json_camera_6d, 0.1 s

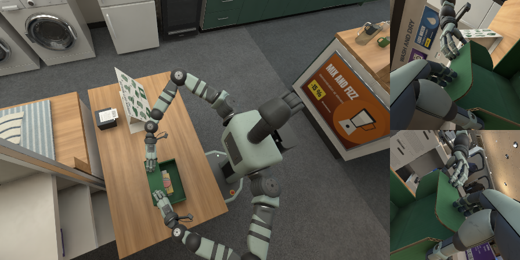R -231 183 968, -21 79 57, 22 61 -77, 78, tips 13 -7 104, 18 83 106, 3 84 105, -11 85 102. L -168 346 902, -47 5 88, 35 93 13, 76, tips 13 6 105, 18 -82 105, 3 -84 105, -10 -83 102. Base. Camera 1197, 9 -41 -91
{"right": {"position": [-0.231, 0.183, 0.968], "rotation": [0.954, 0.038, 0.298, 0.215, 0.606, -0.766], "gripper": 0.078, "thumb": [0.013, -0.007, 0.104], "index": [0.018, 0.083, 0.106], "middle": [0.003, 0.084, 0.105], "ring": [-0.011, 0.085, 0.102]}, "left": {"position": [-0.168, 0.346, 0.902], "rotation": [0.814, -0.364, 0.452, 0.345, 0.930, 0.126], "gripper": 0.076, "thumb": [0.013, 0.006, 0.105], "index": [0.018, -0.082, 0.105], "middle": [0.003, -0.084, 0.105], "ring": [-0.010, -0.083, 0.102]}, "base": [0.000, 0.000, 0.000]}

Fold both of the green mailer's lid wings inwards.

{"right": {"position": [-0.230, 0.193, 0.970], "rotation": [0.961, 0.020, 0.275, 0.208, 0.606, -0.768], "gripper": 0.063, "thumb": [0.015, -0.003, 0.106], "index": [0.018, 0.084, 0.106], "middle": [0.004, 0.081, 0.106], "ring": [-0.011, 0.084, 0.103]}, "left": {"position": [-0.172, 0.340, 0.907], "rotation": [0.823, -0.367, 0.434, 0.346, 0.929, 0.131], "gripper": 0.063, "thumb": [0.013, -0.002, 0.106], "index": [0.018, -0.075, 0.106], "middle": [0.003, -0.080, 0.105], "ring": [-0.010, -0.076, 0.102]}, "base": [0.000, 0.000, 0.000]}
